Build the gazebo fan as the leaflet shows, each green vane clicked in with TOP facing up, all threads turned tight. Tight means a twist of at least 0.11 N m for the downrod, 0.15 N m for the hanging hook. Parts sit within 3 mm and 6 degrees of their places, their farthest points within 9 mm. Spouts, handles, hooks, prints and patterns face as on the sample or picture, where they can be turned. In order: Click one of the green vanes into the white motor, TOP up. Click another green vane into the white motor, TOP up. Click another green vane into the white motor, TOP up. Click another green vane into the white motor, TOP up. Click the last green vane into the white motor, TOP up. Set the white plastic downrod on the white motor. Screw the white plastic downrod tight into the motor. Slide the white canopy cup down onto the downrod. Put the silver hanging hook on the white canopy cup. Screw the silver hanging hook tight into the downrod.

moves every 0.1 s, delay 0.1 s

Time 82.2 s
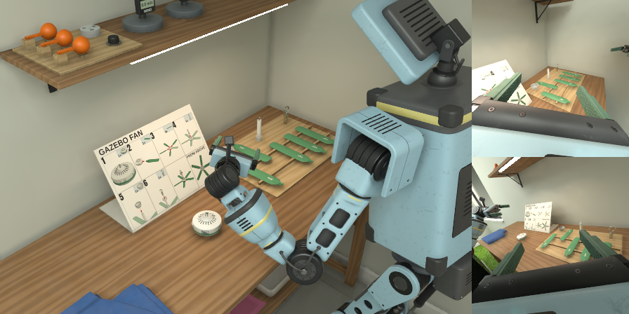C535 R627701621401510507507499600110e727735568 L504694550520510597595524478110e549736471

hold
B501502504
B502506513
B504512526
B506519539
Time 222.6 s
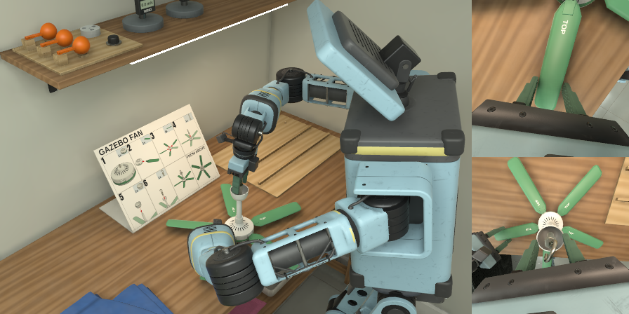C535 R505725537493600503538500593048e546670602 L485769493499594534592515462048e503680409

R501500500498489495500
R500500500499471498500
R500500500500454500500
R500500500500448500500
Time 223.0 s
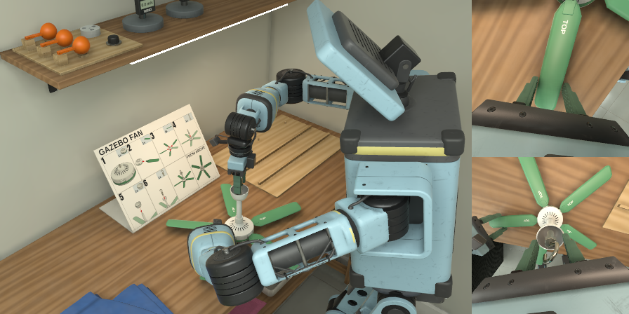C535 R505725536499600500507500600048e546670602 L485769493499594534592515462048e503680409

R500500500500447500500
R500500500500447500500
R500500500501447500500
R500500500501447500500e499493500
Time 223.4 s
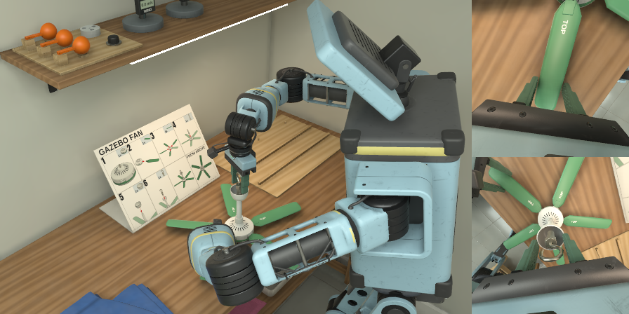C535 R505725536499600500435499576048e546669602 L485769493499594534592515462048e503680409

R500500500500447500500
R500500500500447499500
R500500500500447499500
R500500500500447500500
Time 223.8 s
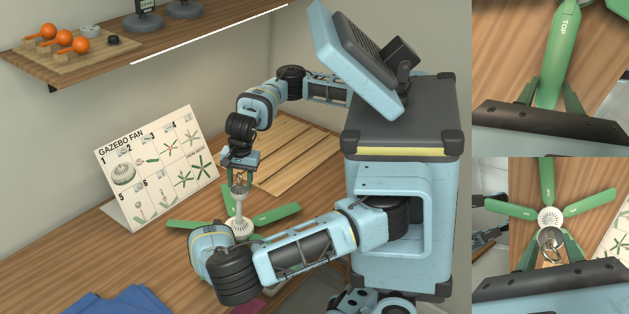C535 R505725536499600500400499507048e546667601 L485769493499594534592515462048e503680409

R500500500500448500500
R500500500500447500500
R500500500500447500500
R500500501500447500500
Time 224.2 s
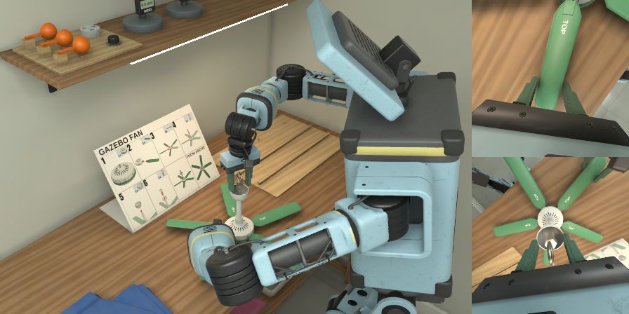C535 R505725536498600500424499435048e546667602 L485769493499594534592515462048e503680409

R500500500501447500500
R500500500501447500500
R500500500501447499500e499495499
R500500500500447499500
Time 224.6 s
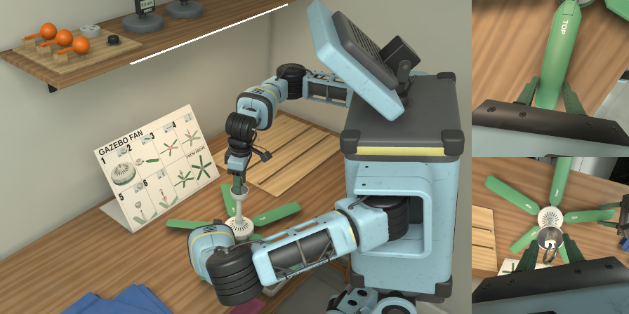C535 R505725536498600500493500400048e546666602 L485769493499594534592515462048e503680409

R500500500500455500500
R500500500500475500500
hold
hold
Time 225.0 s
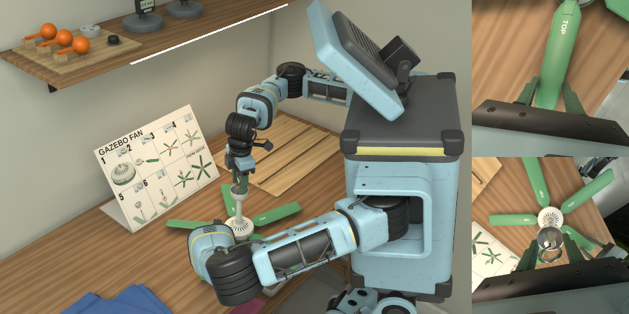C535 R505725537499600500543501410048e546665602 L485769493499594534592515462048e503680409

R499500500500500500460
R500500500500500500460
R500500500500500500460
R500500500500501500490
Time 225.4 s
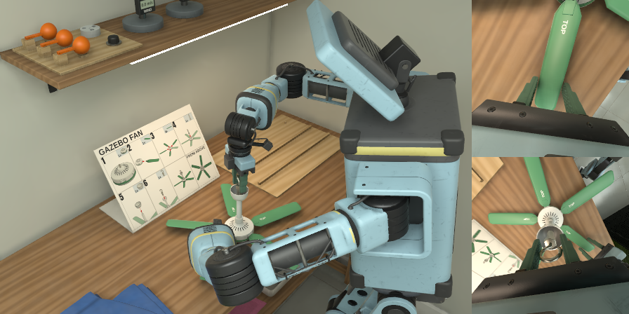C535 R505725537499600500543501410037e546665602 L485769493499594534592515462048e503680409

R500500500500509500490
R500500500500529500490
R500500500500546500500
R500500500500553501500
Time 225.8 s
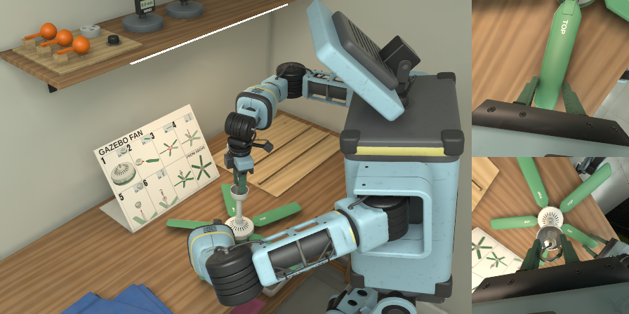C535 R505725537499600500516500401037e546666602 L485769493499594534592515462048e503680409

R500500500500554501500
R500500500500554500500
R500500500500555500500e500499500
R500500499500555500500
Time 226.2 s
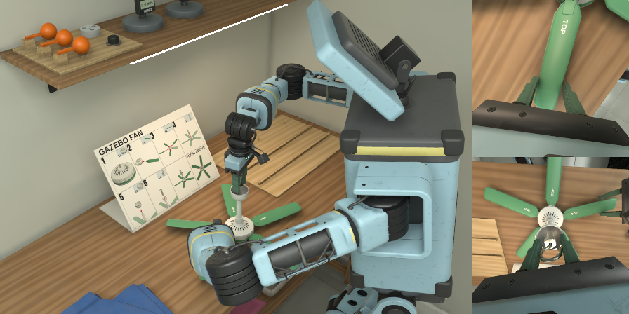C535 R505725537499600500440500420037e546667601 L485769493499594534592515462048e503680409

R500500499500554501500
R500500500499554501500
R500500500499554501500
R500500500499555501500
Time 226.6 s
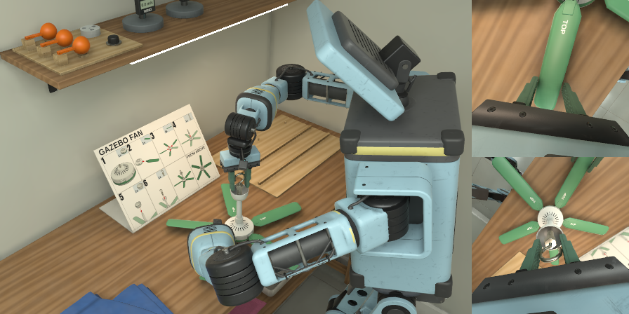C535 R505725537499600500401499488037e546668602 L485769493499594534592515462048e503680409

R500500499500555501500
R500500500500554500500
R500500500500554500500
R500500500500554501500
